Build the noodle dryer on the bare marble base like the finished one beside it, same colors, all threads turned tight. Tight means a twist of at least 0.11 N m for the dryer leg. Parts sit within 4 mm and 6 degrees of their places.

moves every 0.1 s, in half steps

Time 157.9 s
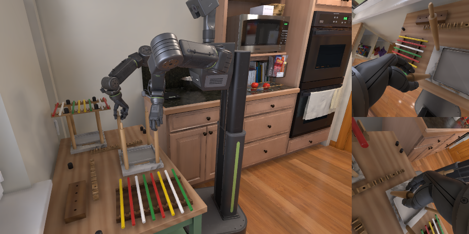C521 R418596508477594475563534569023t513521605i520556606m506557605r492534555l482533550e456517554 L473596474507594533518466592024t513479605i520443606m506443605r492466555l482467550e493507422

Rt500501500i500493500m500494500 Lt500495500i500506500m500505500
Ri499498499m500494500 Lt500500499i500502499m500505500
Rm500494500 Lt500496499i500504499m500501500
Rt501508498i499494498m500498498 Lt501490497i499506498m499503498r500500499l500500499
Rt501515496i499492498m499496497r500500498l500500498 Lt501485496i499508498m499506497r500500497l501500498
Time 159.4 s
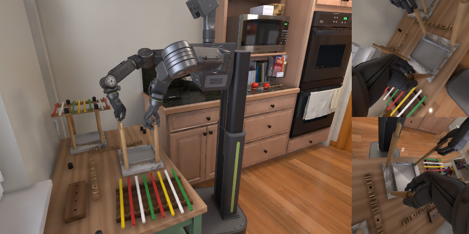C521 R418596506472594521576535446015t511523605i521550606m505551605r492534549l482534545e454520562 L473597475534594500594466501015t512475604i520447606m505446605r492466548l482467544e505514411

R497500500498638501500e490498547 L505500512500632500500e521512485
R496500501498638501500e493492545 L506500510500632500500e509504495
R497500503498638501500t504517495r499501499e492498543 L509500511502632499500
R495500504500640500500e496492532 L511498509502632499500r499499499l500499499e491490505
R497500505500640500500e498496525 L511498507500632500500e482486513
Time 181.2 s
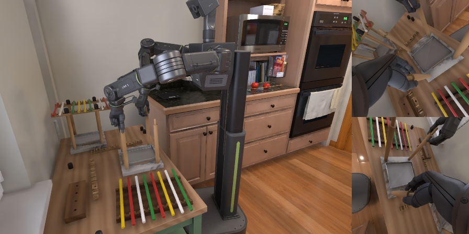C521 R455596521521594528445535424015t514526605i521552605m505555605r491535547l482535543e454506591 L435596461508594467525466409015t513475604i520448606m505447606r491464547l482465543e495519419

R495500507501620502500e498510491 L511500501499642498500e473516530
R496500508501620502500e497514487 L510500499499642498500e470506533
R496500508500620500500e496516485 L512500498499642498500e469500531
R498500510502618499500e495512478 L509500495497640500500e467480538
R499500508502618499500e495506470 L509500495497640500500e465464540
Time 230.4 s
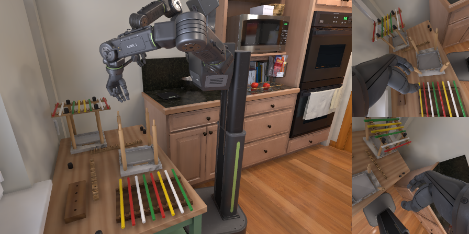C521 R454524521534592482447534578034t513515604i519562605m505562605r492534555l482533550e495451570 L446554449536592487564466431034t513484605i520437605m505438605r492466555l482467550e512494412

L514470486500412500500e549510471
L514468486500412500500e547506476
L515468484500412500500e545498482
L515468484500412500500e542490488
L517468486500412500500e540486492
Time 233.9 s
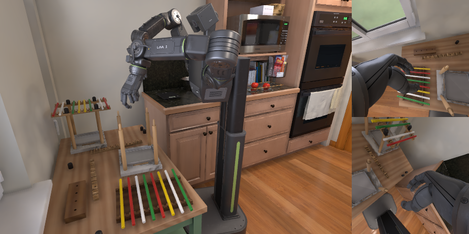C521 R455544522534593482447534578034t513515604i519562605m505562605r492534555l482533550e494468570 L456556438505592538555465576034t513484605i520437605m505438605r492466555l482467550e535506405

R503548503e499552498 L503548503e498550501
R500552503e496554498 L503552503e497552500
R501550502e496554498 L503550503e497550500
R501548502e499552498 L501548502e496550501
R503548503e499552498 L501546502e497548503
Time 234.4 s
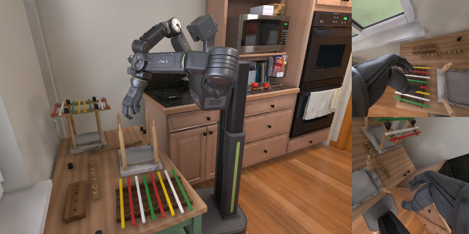C521 R455555522534593482447534578034t513515604i519562605m505562605r492534555l482533550e494479570 L456567438506592538555465576034t513484605i520437605m505438605r492466555l482467550e535517405

R503542503e502550499 L503540503e497548503
R503530503e503544500 L503530503e498540504
R503514503 Le497524503
hold
hold
hold
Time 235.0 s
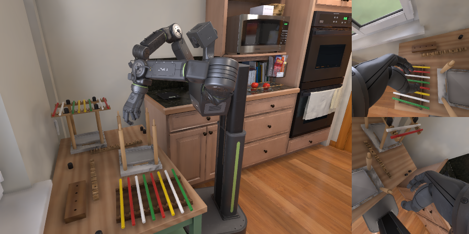C521 R455560522533593482447534578034t513515604i519562605m505562605r492534555l482533550e495487571 L456572438505592538555465576034t513484605i520437605m505438605r492466555l482467550e536525405

hold
R494498502502488499500t500499500i500502500m500502500e499502493
R484496503504474499500
R473508502507456499500
R464524501510440499500e450526506
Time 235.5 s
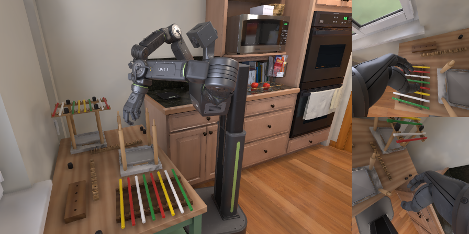C521 R452560522537593491435532569037t513515604i519564605m505564605r492534555l482533550e494487570 L456572438505592538555465576034t513484605i520437605m505438605r492466555l482467550e536525405

R462540501511428501500e439534512
R462546501513422502500
R467548499514418504500
R473546499512418505500
R476544499512416508500
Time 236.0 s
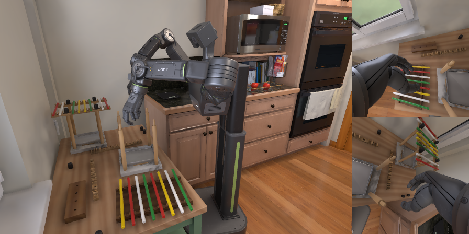C521 R443570522531592522406526522037t513515604i519564605m505564605r492534555l482533550e483494572 L456572438505592538555465576034t513484605i520437605m505438605r492466555l482467550e536525405

R477544501511418509500e467524523
R479544502511418509500e457534536
R479542502509418511500e455540546
R480542504508418512500e464534547
R480540504506418513500e474526543
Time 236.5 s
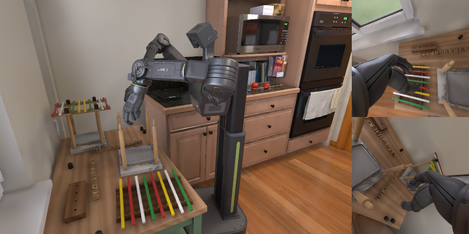C521 R437580523503591541409519464037t513515604i519564605m505564605r492534555l482533550e475500579 L456572438505592538555465576034t513484605i520437605m505438605r492466555l482467550e536525405

R483540504504418515500e478526548
R483542504502416514500e466544563
R482542507500416516500e464556575
R479544510499418514500e460574586
R478544511497418515500e467578585
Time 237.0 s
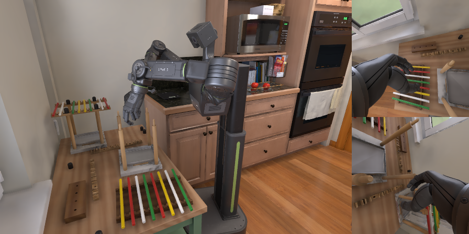C521 R432588523472589535442513420037t513515604i519564605m505564605r492534555l482533550e469510593 L456572438505592539555465576034t513484605i520437605m505438605r492466555l482467550e536525405

R477544509496418514500e471588590
R477544509493418514500e480592588
R475548511492418512500e488586578
R473550512492422512500e494574560
R472548513491428511500e497558542
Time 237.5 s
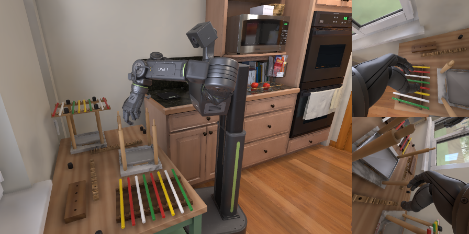C521 R425600524449586503504506400037t513515604i519564605m505564605r492534555l482533550e465528610 L456572438505592538555465576034t513484605i520437605m505438605r492466555l482467550e536525405

R469550510489436509500e493564532
R461556510489442509500e486598527
R454568508491448508500e485634526
R442592509492464506500e483636504
R435612510495480504500
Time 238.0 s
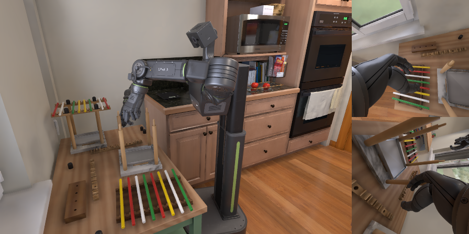C521 R415615525449583478540500408037t513515604i519564605m505564605r492534555l482533550e462549616 L456572438505592538555465576034t513484605i520437605m505438605r492466555l482467550e536525405

R434624509
R443620507
R461602504
R479576502e497558469
R492542499
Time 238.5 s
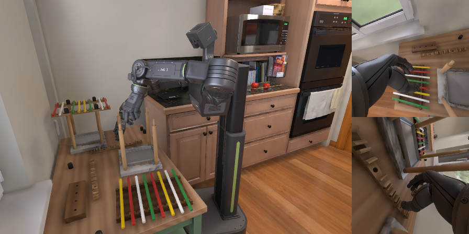C521 R405638526449583476542500409037t513515604i519564605m505564605r492534555l482533550e460571609 L456572438505592538555465576034t513484605i520437605m505438605r492466555l482467550e536525405

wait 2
R503498500500500500500
hold
R501498502
R501500502
R500512500
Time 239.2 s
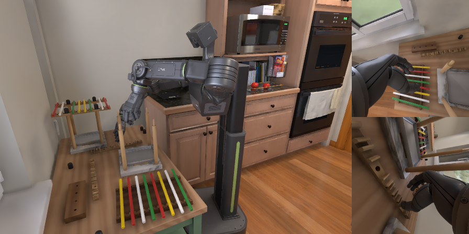C521 R404639526449583477542500409037t513515604i519564605m505564605r492534555l482533550e460572608 L456572438505592538555465576034t513484605i520437605m505438605r492466555l482467550e536525405

R500528500
R499544498
R498550501
R500548503
R501540502
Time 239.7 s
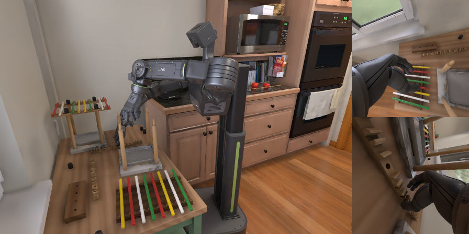C521 R404648526449583477542500409037t513515604i519564605m505564605r492534555l482533550e461579605 L456572438505592538555465576034t513484605i520437605m505438605r492466555l482467550e536525405

R503524500
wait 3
Ri501500500
hold
R500498500
hold
hold
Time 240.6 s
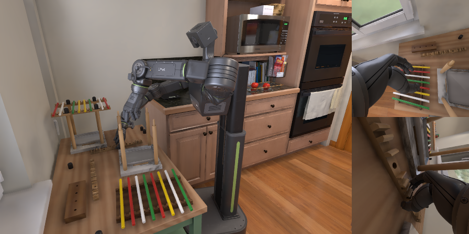C521 R404651526449583477542500409037t513514604i520564605m505564605r492534555l482533550e461581604 L456572438505592538555465576034t513484605i520437605m505438605r492466555l482467550e536525405

hold
Rt500504500i500495500m500495500
R503502500
Rt500504500m500495500
Rt500503500i500495500m500495500
Rt500503500m500495500
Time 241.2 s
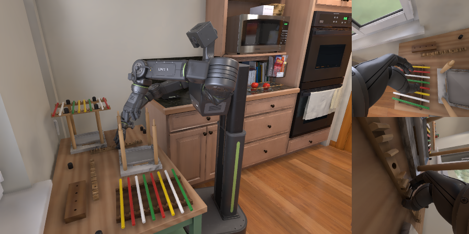C521 R404651526449583476542500409027t513519604i520559605m505557605r492534555l482533550e461581604 L456572438505592538555465576034t513484605i520437605m505438605r492466555l482467550e536525405

Rt500503500i500495500m500495500
R500502503i500495500m500495500
Rt499503501i500495500m500495500
Rt499499501i500494500m500501500
R500498503i500494500m500501500
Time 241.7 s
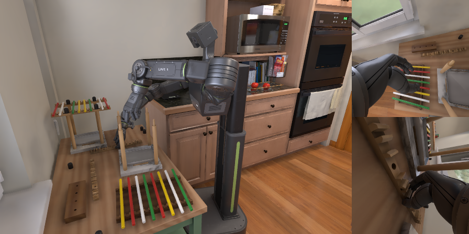C521 R404651526449583476542500409021t513520605i520554606m505554606r492534555l482533550e461581604 L456572438505592538555465576034t513484605i520437605m505438605r492466555l482467550e536525405

R500478503i500494500e493478504
R500450503t500503499i500497499m500499499
R501408502500502500500t501512497i500496498m500495498r500500499l500500499
R504376502500504500500t502519495i499494497m500492497r500500497l500500498
R511354501500506500500t502520494i499492497m499491497e496398535
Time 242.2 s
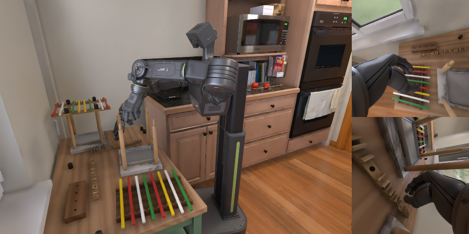C521 R403638526449583477541500409006t513530603i519548604m505550604r492534554l482533549e460572608 L456572438506592538555465576034t513484605i520437605m505438605r492466555l482467550e536525405

R523348502500506500500t501516494i499492497m499493497r500500497l501500498e503390537
R546350505500506500500t499492503i501501502m500501502r500500503l500500502e514382541
R569356507500506500500t499493504m501501503r500500503e526382546
R575384508499506498500i500499502m501500503
R552430506t500501502i500496501m500497501
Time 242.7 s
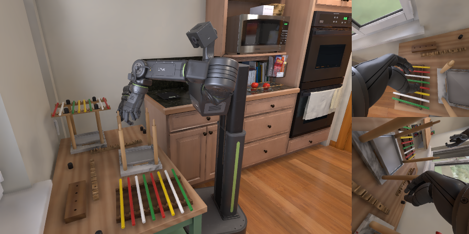C521 R415605527447582480536500407002t513531604i520546606m505546605r492534555l482533550e463546617 L456572438505592538555465576034t513484605i520437605m505438605r492466555l482467550e536525405

Rt500503501i500495500m500496500
Rt500504500
Rt500506498i499495498m500497499
Rt501515494i498492497m499493497r500500498l500500498
Rt502521491i497490496m499490495l501500498
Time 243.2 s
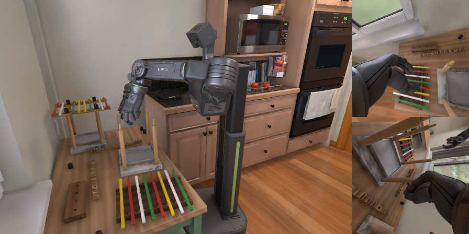C521 R416603527447583480536500407000t513536604i520541605m505541605r492534554l482533549e464544618 L456572438506592538555465576034t513484605i520437605m505438605r492466555l482467550e536525405

R503504503t502516493i497493497m499493496
R497524505503498495500t501503498i500502500m500503499
R491552508505496488500t500487501i501516502m500515501r500500501l500500501
R482590510511494475500t501478501i502522501m500521501r500500502
R478618514513490466500t500479501i501520500m500519501e471578454
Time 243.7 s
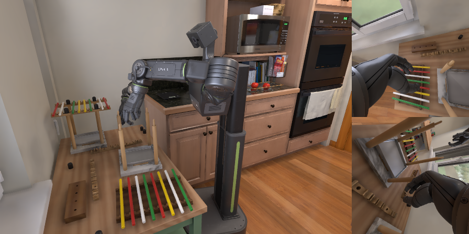C521 R414611528454587481537500407014t513527604i521552607m506554605r492533554l482533549e462550616 L456572438505592538555465576034t513484605i520437605m505438605r492466555l482467550e536525405

R478634514516488460500i499512499m500510500l500500501
R481628511516490463500
R486604509512492474500
R492572506508496485500
R498538504
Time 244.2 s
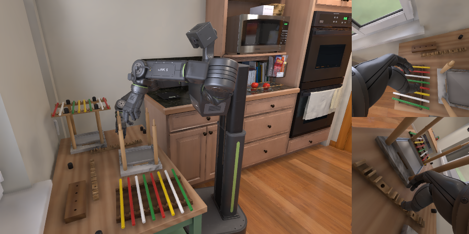C521 R411638531478597488544499410037t513514604i520564606m506564605r492533555l482533550e457567604 L456572438505592538555465576034t513484605i520437605m505438605r492466555l482467550e536525405

hold
hold
hold
R501512502
R501528502
R501546502e500524482
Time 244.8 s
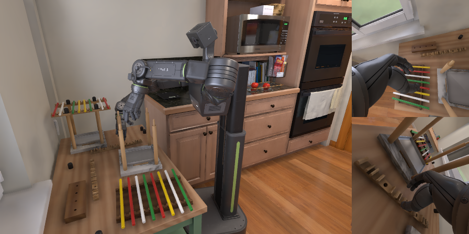C521 R411641531478597489544500410037t513514604i520564606m506564605r492533555l482533550e457569602 L456572438505592538555465576034t513484605i520437605m505438605r492466555l482467550e536525405

R501550502
R501548502
R501540502
R501526502
hold
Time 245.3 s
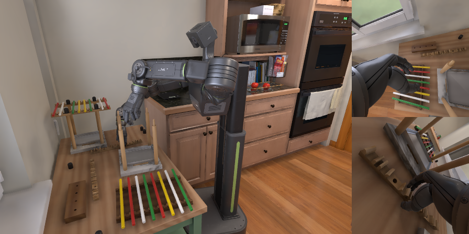C521 R411650531478597489544500410037t513514604i520564606m506564605r492533555l482533550e457575599 L456572438505592538555465576034t513484605i520437605m505438605r492466555l482467550e536525405

hold
hold
R501500502t500505500i500494500m500495500
hold
R501502502t500505500i500493500m500495500
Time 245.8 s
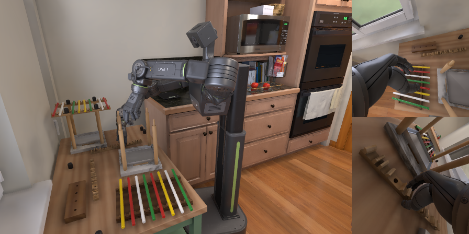C521 R411651531478597489544500410029t513518604i520560606m506560605r492533555l482533550e457575599 L456572438505592538555465576034t513484605i520437605m505438605r492466555l482467550e536525405

Rt500504500i500493499m500495500
Rt500504500i500492499m500495500
Rt500504500m500495500
Rt500504500i500495500m500494500
Rt500499500i500495500m500497500
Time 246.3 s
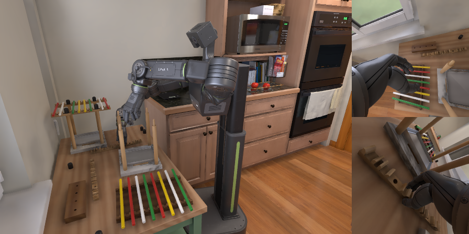C521 R411651530478597489544500410020t513521605i520554606m506553606r492533555l482533550e457575599 L456572438505592538555465576034t513484605i520437605m505438605r492466555l482467550e536525405

Rt500505498i500497499m500497498
R501498504t501516496i499494498m499494497r500500498l500500498
R503478503t502525492i499491496m499491495
R505450503t502524492i498490496m499490495r500500497l501500498
R511410501500502500500t502520494l501501498e497438531
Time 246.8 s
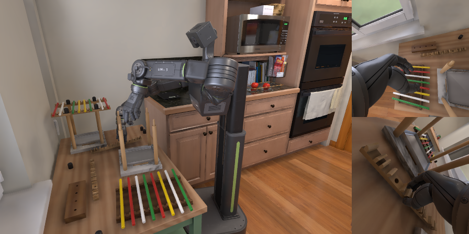C521 R411646531478597489544500410017t513524604i519553605m505553605r492533553l482533548e457573600 L456572438506592538555465576034t513484605i520437605m505438605r492466555l482467550e536525405

R521380503500504500500t502516495i499491498m500491497r500500498
R537360503500506500500t502519494i499490497m500490496r500500498l500500498
R554352504500508500500t502522493i499489497m499489496r500500498l500500498e518402558 Le496500501
R569352504500508500500t502524491i498488496m499488495r500500498e524400556
R579356507499508498500r500500498l500500498e532402554
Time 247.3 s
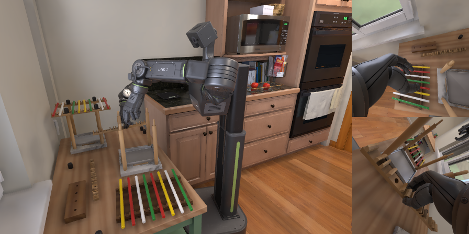C521 R420616531476597490539500408017t513524604i520553605m505553606r492533550l482534545e460553612 L456572438506592538555465576034t513484605i520437605m505438605r492466555l482467550e536525405

R586360503500508497500r500501498e538414551
R591364499500508497500l500501499e540420544
R587368479500508497500e531422521
R579372457499508498500e519422494
R567384433500508500500m499488494r499501499l500501499e506424466
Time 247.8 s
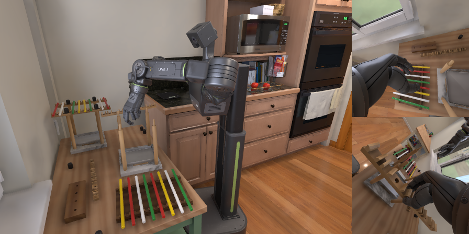C521 R438587527476597491533500406016t513524604i519553605m506553606r492534548l482534544e467534619 L456572438505592538555465576034t513484605i520437605m505438605r492466555l482467550e536525405

R555402419500506500500e496430446
R537450432
R523492457499502498500
R511514482
hold
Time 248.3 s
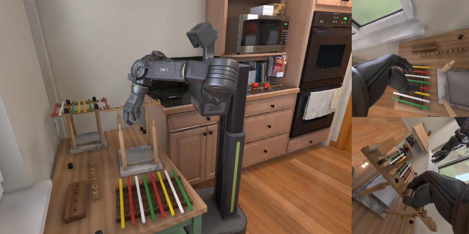C521 R444580516476597492530500405016t513524604i519553605m505553605r491535547l482535543e466525611 L456572438506592538555465576034t513484605i520437605m505438605r492466555l482467550e536525405

hold
hold
hold
R503504500500498506500
R506508500498496510500
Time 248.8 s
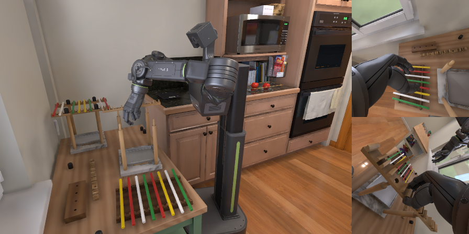C521 R444581516475597492531500405016t513524604i519553605m505553605r491535547l482535543e466526611 L456572438505592538555465576034t513484605i520437605m505438605r492466555l482467550e536525405

R506518500498496510500
R506524500498496507500
R503532500
R501534502500500503500
R501536502e494504492
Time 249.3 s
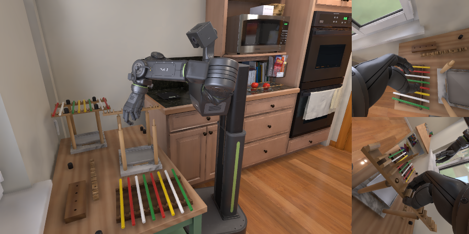C521 R445587515471595491533500406016t513524604i519553605m505553605r491535547l482535543e465527611 L456572438505592538555465576034t513484605i520437605m505438605r492466555l482467550e536525405

R503532503
R504520502
hold
Rt501520493i499490496m500490495r500501499
Rt500516495i499491497m500492496
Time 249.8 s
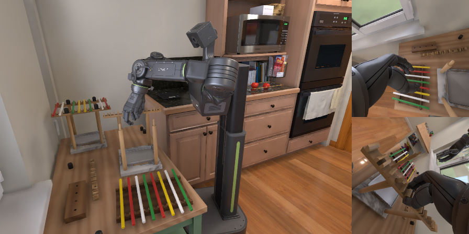C521 R445591515471595491533501405017t513523604i520553605m506553605r491536547l482535543e464527610 L456572438505592538555465576034t513484605i520437605m505438605r492466555l482467550e536525405

R501500502
hold
Rm499492497
R503500503
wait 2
Rt500509498i500496499m500496499 L490486501498504501500t500501500i500499500m500498500
Rt501500500i500499500m501500500 L473478499497508505500
Rt500499500i500501500m500501500 L442498494493514511500
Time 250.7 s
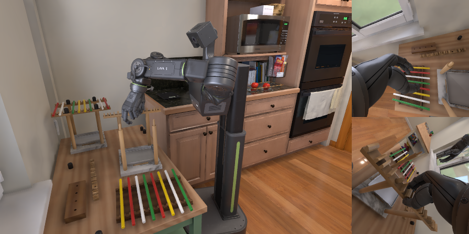C521 R445591515471595491533501405018t512522605i520553605m505553606r491536547l482535543e465527610 L454571438505592538557466575036t513484605i520437605m505436605r492466555l482467550e535524406

R500500503t500499500i500502500m500502500 L414532491490520513500t500501500
Rt500498500i500502500m500502500 L395566487488526520500e431526508
R500496503t500498500i500503500m500503500 L389588487487532524500e426560500
R501482502t500493500i500508500m500509500r500499503l500499503 L392600487488536529500e434576496
R503462503500502500500i500508500 L395606487489538530500
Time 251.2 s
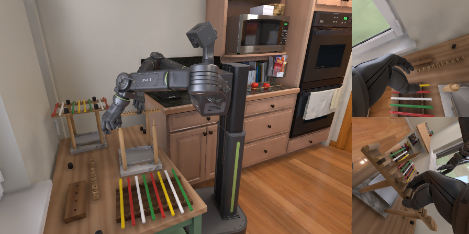C521 R444590516471595491533501405027t512519605i520558605m505559606r491536547l482535543e465527610 L432584435500595530575481563037t513485605i520436605m505436605r492466555l482467550e521531407

R498446520497508497500t500496500r500499506l501498505 L399610492491536529500
R491434545496514495500r500500504l500499503 L402612502492534528500
R476436583492526491500r500500502l500500502e548500575 L409616519494528524500
R466442615490536488500r500500502l500500501e563512596 L413618537497520518500
R460450639487546485500l501499502e576528608 L423620555
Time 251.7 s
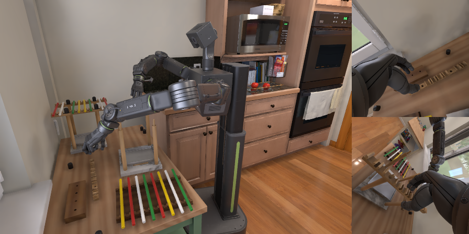C521 R441577527474596491519496402037t512514605i520564605m505564606r492535553l482533548e473527622 L410609436490596527590498544037t513485605i520436605m505436605r492466555l482467550e505543412

R458458648484552485500e585540606 L431620564
R458466651481556484500r500500501 L442618565
R458470651480560486500 L453612556500500503500
R458472651478560490500r500499501 L467594538
R458472651477560491500 L483572523e465548543
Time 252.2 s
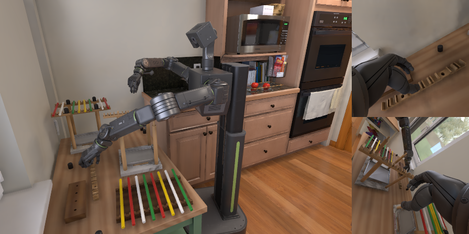C521 R431570560480597486477481405037t512514605i520564605m505564606r492534555l482532550e492539644 L397633448488596527591499542037t513485605i520436605m505436605r492466555l482467550e489557425

R459472653476560494500 L492542509
R459474653478558495500 L500518503
R457476654479554497500
R458480651480550498500
R458490646483544501500
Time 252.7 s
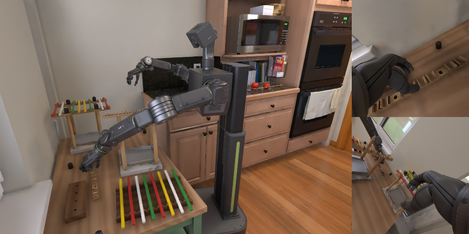C521 R422564592476594477440467427037t512514605i520564605m505564606r492533555l482532550e508552652 L396639450488596527591500542037t512485605i520436605m505436605r492466555l482467550e487561428

R463500633486538502500
R473514604491526502500
R483524570496516501500
R490522535
R498512513
